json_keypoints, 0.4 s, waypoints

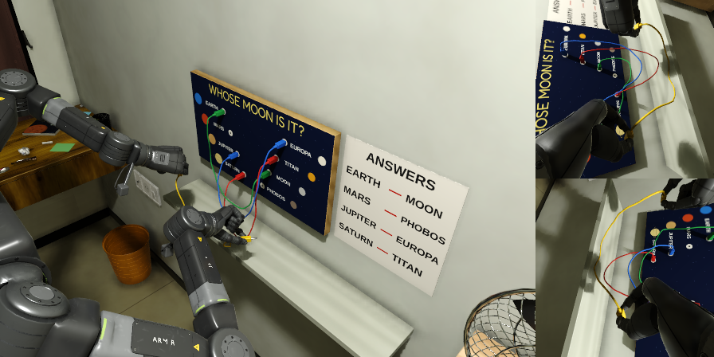R 530 -78 942, 58 -43 -70, 61 79 2, 1, tips 14 36 124, 16 58 125, 7 45 63, -10 43 56, -22 42 51. L 531 204 1015, 58 43 -70, -62 78 -3, 1, tips 14 -35 124, 17 -57 125, 7 -45 63, -10 -42 56, -22 -42 51. Base. Camera 17 -720 1695, 57 60 -57, 73 -68 0
{"right": {"points": [460.5, -26.8, 1025.5, 523.4, -86.2, 941.6, 536.1, -69.6, 942.0], "thumb": [14.2, 35.6, 123.9], "index": [15.8, 58.2, 125.2], "middle": [6.7, 44.6, 63.0], "ring": [-10.0, 43.1, 55.7], "little": [-22.0, 41.9, 50.8]}, "left": {"points": [462.4, 151.8, 1098.1, 524.9, 211.9, 1014.4, 538.0, 195.2, 1014.9], "thumb": [14.4, -34.8, 123.8], "index": [17.1, -57.1, 125.2], "middle": [6.6, -45.0, 62.9], "ring": [-10.0, -41.9, 56.3], "little": [-21.7, -41.9, 51.2]}, "base": [0.0, 0.0, 0.000]}

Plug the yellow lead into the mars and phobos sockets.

{"right": {"points": [439.2, 17.4, 1059.9, 516.6, -19.6, 975.3, 523.3, -0.7, 975.6], "thumb": [16.2, 44.9, 120.8], "index": [17.8, 48.3, 121.8], "middle": [6.7, 44.1, 63.4], "ring": [-10.0, 42.7, 55.9], "little": [-21.6, 41.8, 51.0]}, "left": {"points": [439.0, 131.4, 1162.6, 515.9, 169.7, 1078.2, 523.0, 151.0, 1078.5], "thumb": [16.5, -49.0, 118.9], "index": [19.0, -41.5, 119.1], "middle": [6.6, -44.4, 63.2], "ring": [-10.0, -41.8, 56.4], "little": [-21.4, -41.9, 51.2]}, "base": [0.2, 0.1, 0.000]}
